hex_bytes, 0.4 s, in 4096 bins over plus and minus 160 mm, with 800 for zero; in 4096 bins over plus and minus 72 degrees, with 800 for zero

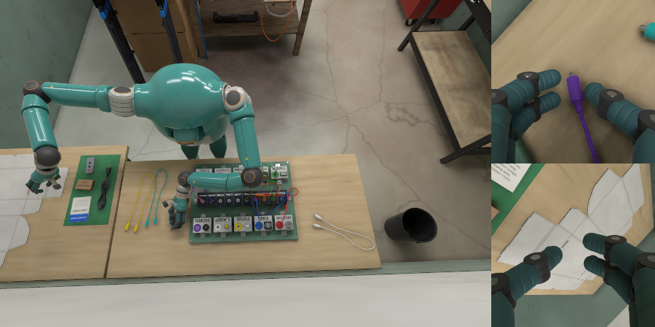R -852 935 280, -60 76 -24, -44 -57 -69, 18, tips 0 -18 146, 12 17 147, -12 17 147. L -342 1107 148, -32 58 -75, -65 44 62, 21, tips 0 19 146, 12 -19 147, -12 -19 147. Base. Camera 1951, -1 93 38, 100 1 0

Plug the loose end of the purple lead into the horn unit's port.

800800800800800800D9E80080080080080080080080080078985186B800800800E218007BE80480084A801800841801800800800
